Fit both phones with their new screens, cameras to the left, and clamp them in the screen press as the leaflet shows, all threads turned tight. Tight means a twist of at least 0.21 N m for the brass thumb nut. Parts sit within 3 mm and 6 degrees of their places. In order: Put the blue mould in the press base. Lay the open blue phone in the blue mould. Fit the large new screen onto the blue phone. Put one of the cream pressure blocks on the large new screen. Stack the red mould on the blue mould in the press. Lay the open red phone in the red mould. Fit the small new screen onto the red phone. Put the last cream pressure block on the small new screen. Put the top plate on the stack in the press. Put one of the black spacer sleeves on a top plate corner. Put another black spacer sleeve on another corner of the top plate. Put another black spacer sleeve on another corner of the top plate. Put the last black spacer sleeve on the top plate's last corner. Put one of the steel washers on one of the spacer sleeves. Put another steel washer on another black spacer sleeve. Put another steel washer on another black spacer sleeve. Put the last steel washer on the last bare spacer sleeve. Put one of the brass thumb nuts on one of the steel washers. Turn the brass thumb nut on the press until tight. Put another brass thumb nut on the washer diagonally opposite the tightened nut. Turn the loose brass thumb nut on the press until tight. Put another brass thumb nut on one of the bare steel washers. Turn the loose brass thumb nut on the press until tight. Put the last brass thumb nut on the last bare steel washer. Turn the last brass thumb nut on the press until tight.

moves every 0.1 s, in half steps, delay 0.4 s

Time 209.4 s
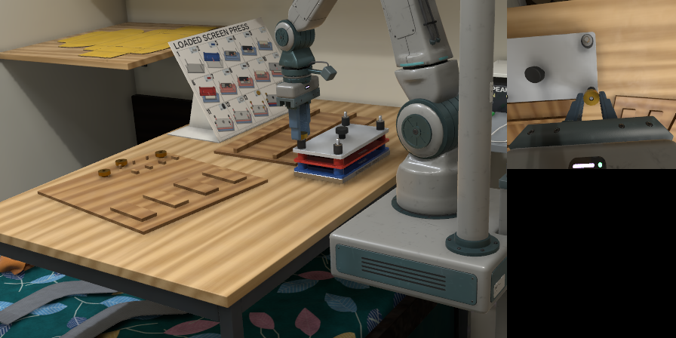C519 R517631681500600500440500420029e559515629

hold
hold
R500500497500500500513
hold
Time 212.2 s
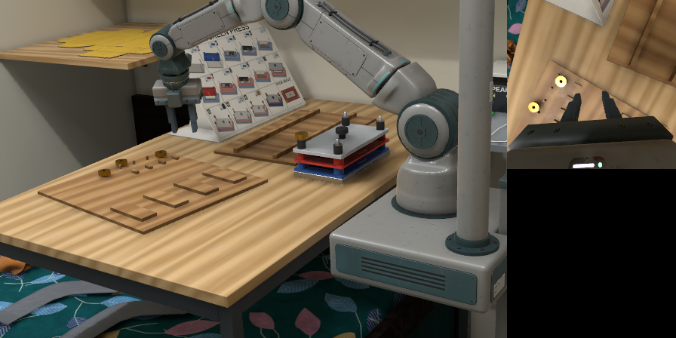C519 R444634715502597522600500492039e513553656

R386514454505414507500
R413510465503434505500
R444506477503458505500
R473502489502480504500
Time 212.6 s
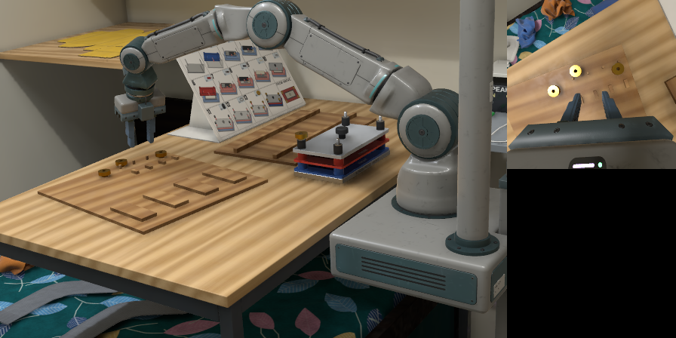C519 R417637705484596524582500557039e505564655

hold
hold
hold
R501520498
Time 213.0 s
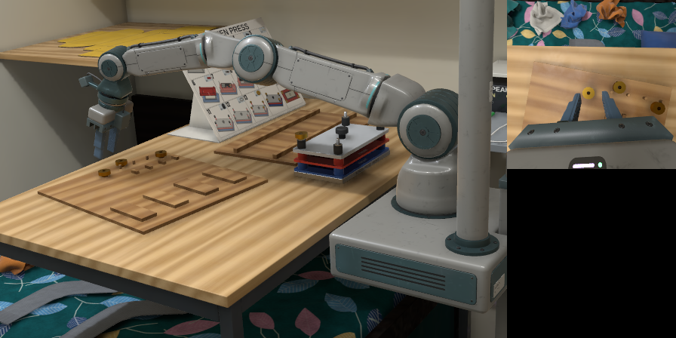C519 R398640698470594516545500589039e497582654

R500540497
R500548497
R500540500
R502530501
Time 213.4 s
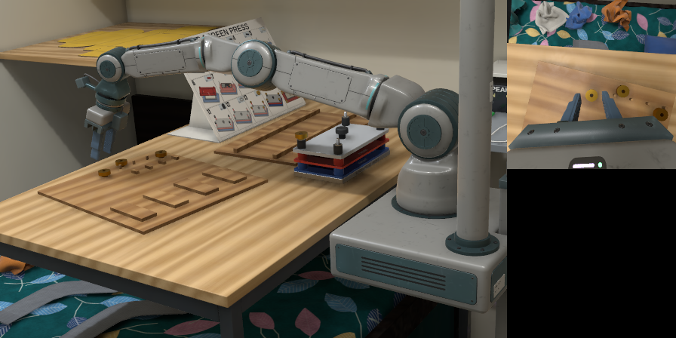C519 R397640697469594515544500590039e497582654

R502522501
R500512500
hold
R500500500
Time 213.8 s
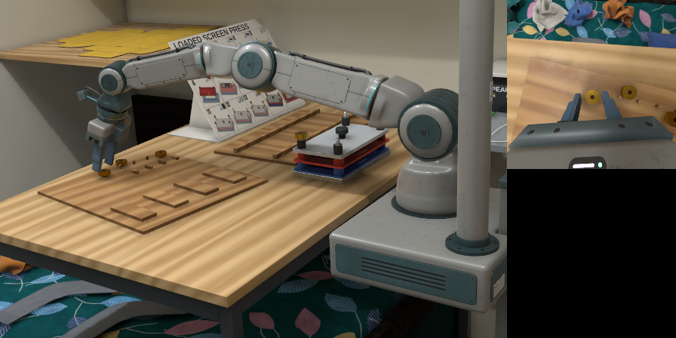C519 R397648697469594515544500590039e497584655

R500500500500500500461
hold
hold
hold
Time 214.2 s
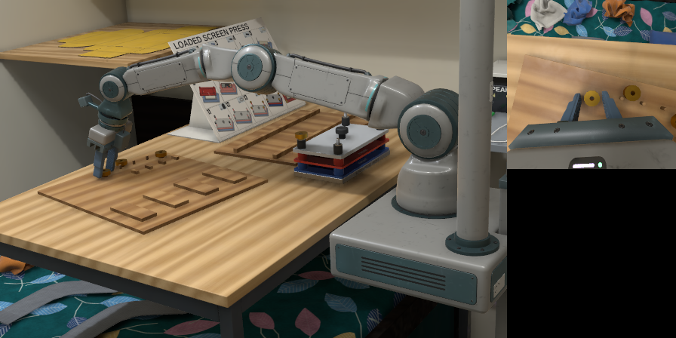C519 R397651697469594515544500590039e496584655

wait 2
R513482500
R527466501500498500500
R556458506e553406526
R583464507498496499500
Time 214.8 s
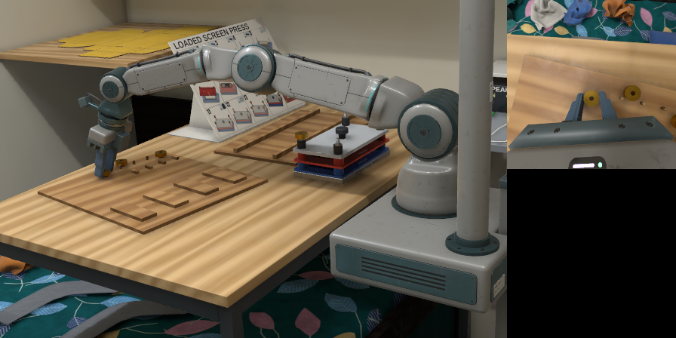C519 R397651697469594515544500590029e496585655

R608468508
R621472508500496500500
R625478506498494499500
R625480506498494499500
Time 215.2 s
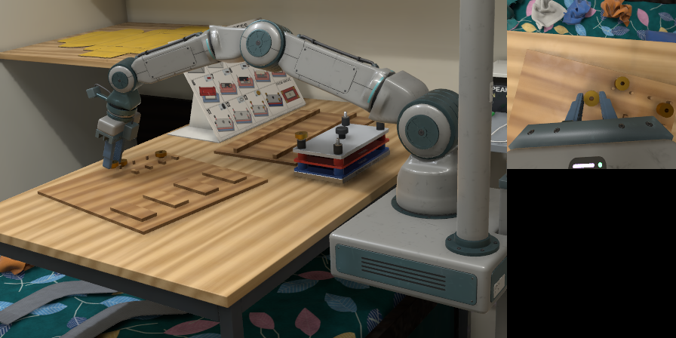C519 R405645697469594515543500590029e502573658

R625480506498496499500
R625480506498496499500
R623478508498494499500
R623478508498494499500
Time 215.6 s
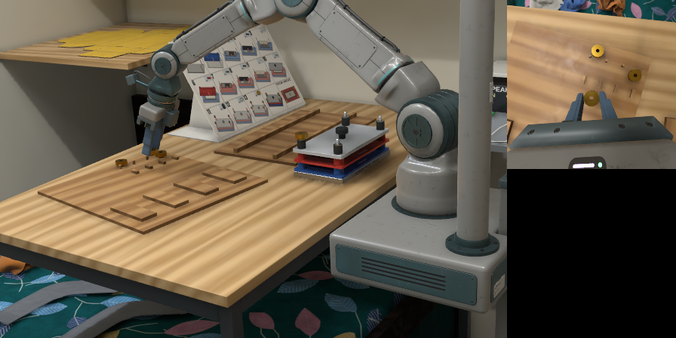C519 R430639699468594514540500592029e521550661

R623478508498494499500
R623480508
R623480508498496499500
R623478508498494499500e591466477
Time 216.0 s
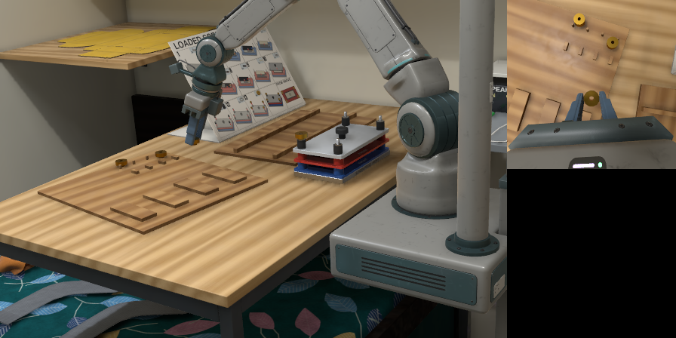C519 R456635700467594513537500593029e540535661

R623478508498494499500e589470473
R623478508498494499500e584474467
R622478506
R623478508500496500500
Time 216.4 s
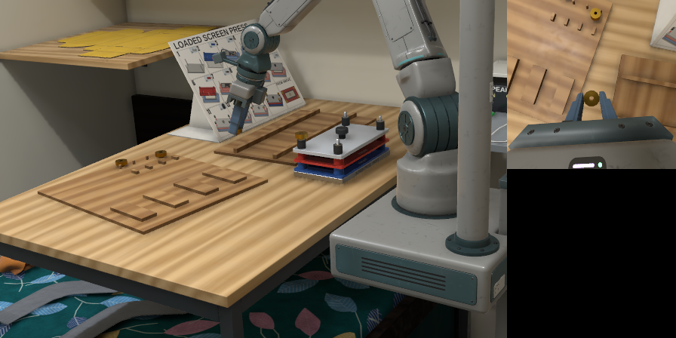C519 R485630702467594512533500594029e564524655

R623478508500494500500
R623478508497494500500
R622478506497494500500
R622478506500494500500
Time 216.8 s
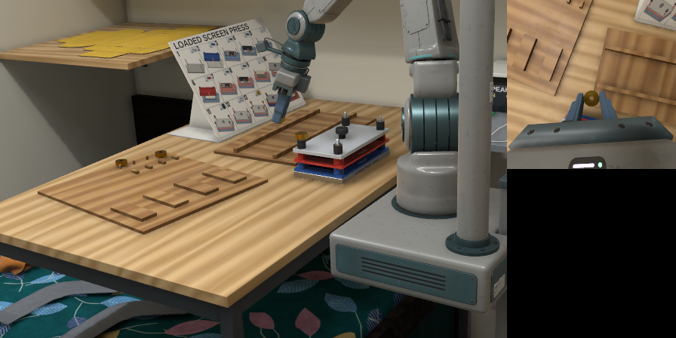C519 R507626703467594511531500595029e576520649

R622476506500496500500e529490454
R622478506498496499500
R616484507498496499500
R599490506500496500500
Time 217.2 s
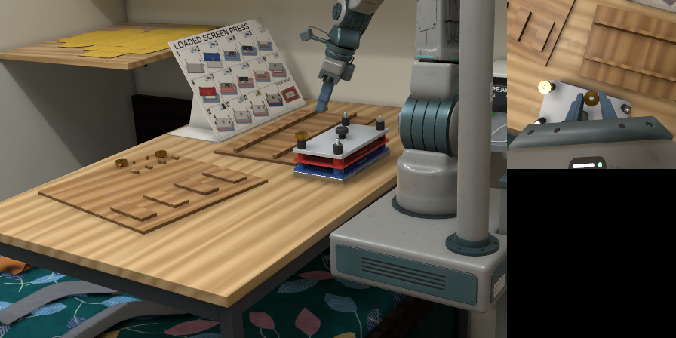C519 R533621705467594509527500596029e587516638

R570496504
R543502503500498500500
hold
R504502501
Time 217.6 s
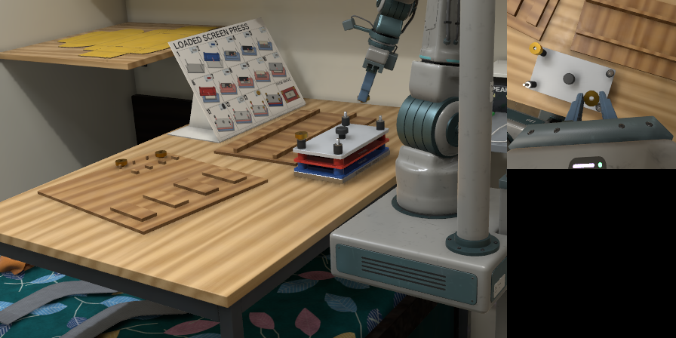C519 R557617706467594508524500597029e592514629

hold
hold
hold
hold
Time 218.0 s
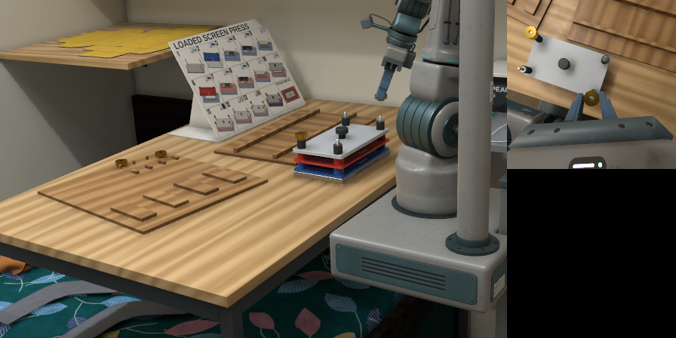C519 R565618706466594508523500597029e595514629

hold
R502500501
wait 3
R499512502
R498526503
R496536505
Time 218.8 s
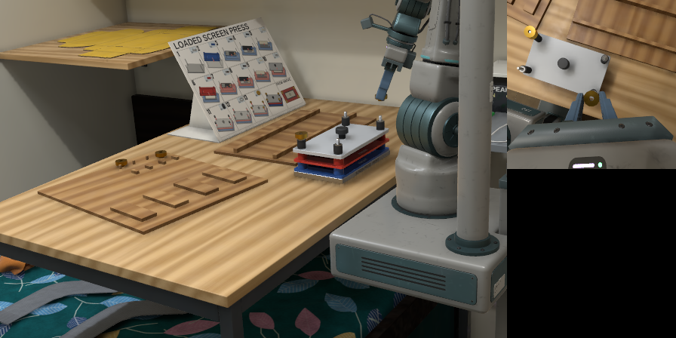C519 R565618707466594508523500597029e595515629

R498536506
R499530502
R500522500
R500516500
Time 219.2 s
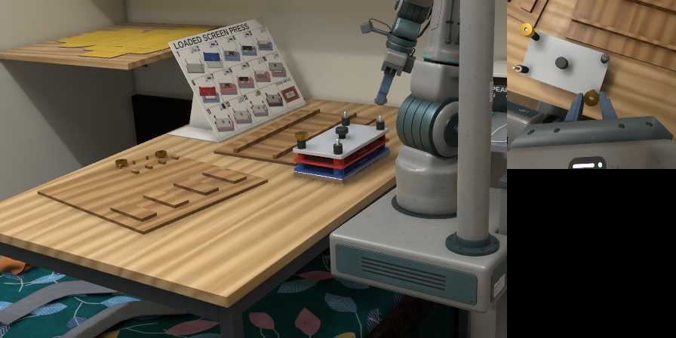C519 R565621707466594508523500597029e597515631

R500516500
R500512500
R500508500
R502504501
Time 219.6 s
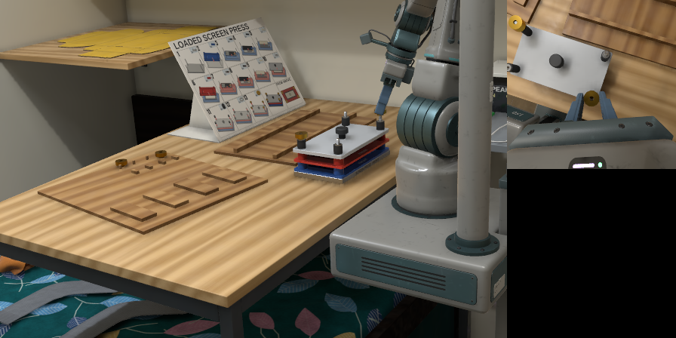C519 R565627707466594508523500597029e601517635

hold
hold
R502504501500500500513
hold
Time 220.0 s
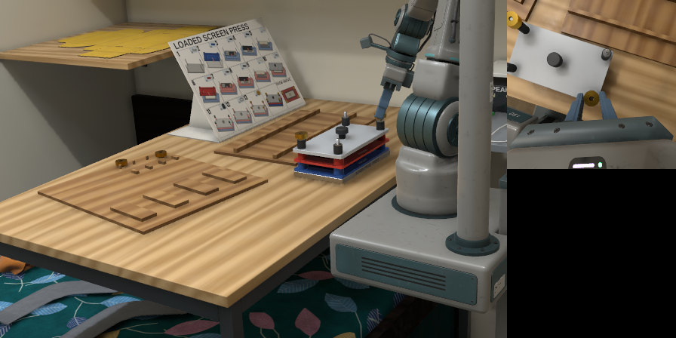C519 R565629707466594508522500597029e602518637

hold
hold
R498496499500494497500
R500488500498486496500
R500484497499466492500
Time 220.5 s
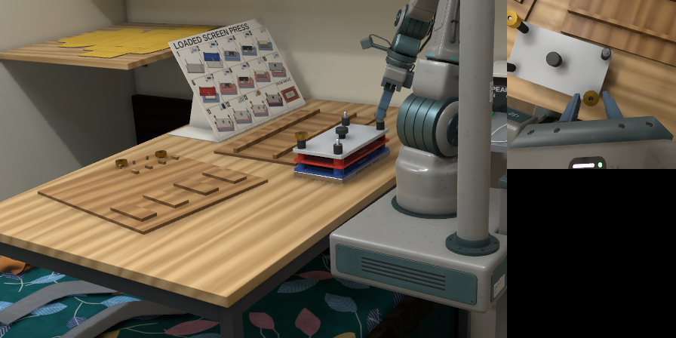C519 R565630708466594508522500597042e602518637

R501486496500442487500
R501492496501422483500
R502498497503410480500e513516533
R502502497509404479500
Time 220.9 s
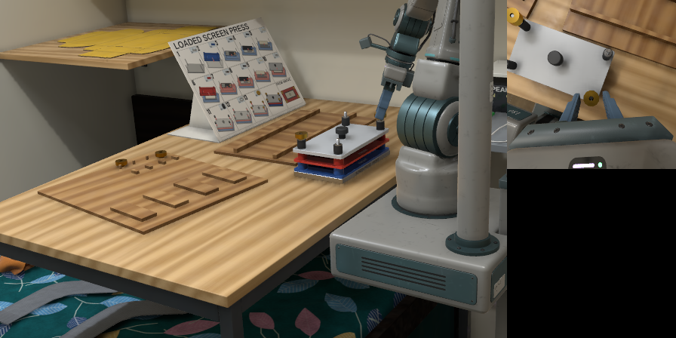C519 R565629707467594506518500598042e602518637

R503500500513402480500
R502500501514404483500
R499500504515410487500
R499500504515424491500
